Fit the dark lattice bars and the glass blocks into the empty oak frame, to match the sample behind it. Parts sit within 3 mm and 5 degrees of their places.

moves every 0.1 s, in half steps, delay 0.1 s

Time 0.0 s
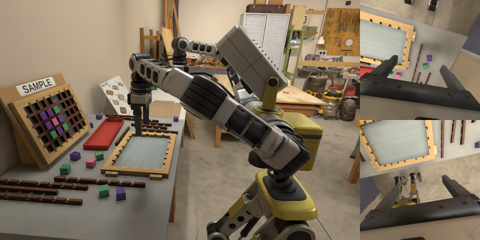C520 R500563514499600500505500600110e564521545 L470576429500600500495500400110e514533372

hold
B500500497
B500500488
B500500475
R501500503 L501500503 B500500462
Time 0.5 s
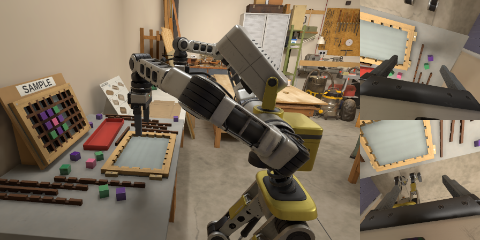C520 R502563516499600500508500600110e566521546 L470576432500600500493500400110e513533373

B500500451
B500500441
R502500501 L499500502 B500500433
B500500427
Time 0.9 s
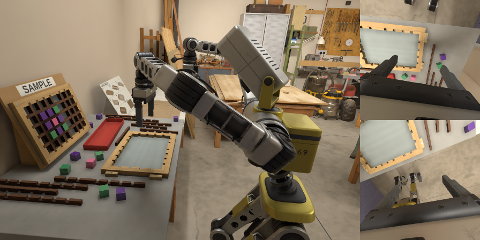C520 R517563531499600500526500597110e586521549 L471576454500600500475500403110e502533390

B500500424
L502500501 B500500422
B500500422
B500500424
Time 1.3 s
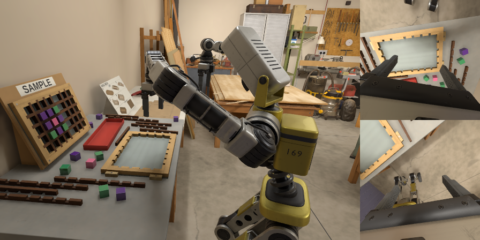C520 R541563546499600500547501588110e612521547 L478576481500600500453500412110e493533411

B500500429
B500500436
L498500499 B500500445
B500500455
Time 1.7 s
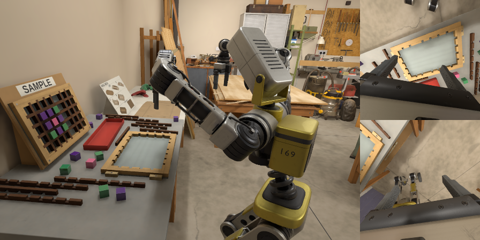C520 R560563553499600500562501579110e628521542 L487576500500600500439500421110e490533427

B500500467
R498500499 L499500497 B500500479
hold
R496500498 L497500496 B507500498
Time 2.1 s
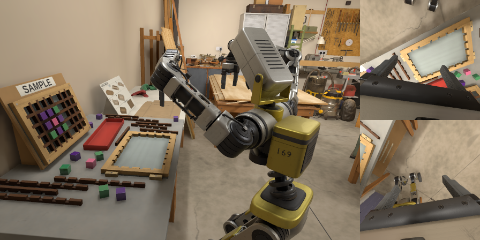C520 R570563555499600500568501573110e639521538 L492576509500600500432500427110e489533437

B520500501
L496502503 B535500500
B547500500
R498502504 B556500499
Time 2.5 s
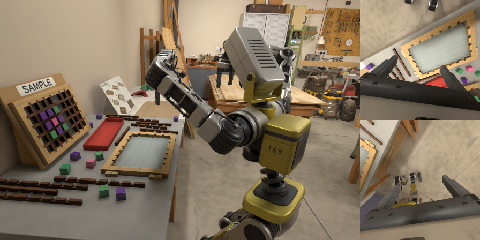C520 R560563564499600500568500573110e629521546 L483576517500600500432500427110e480533446

B561500499
B561500499
B558500500
B551500500
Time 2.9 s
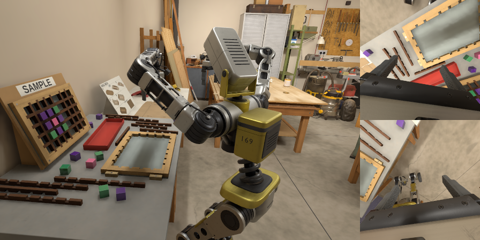C520 R544563579499600500569500573110e615521560 L466576533500600500432500427110e465533460

B541500500
B528500500
B513500500
B503500505
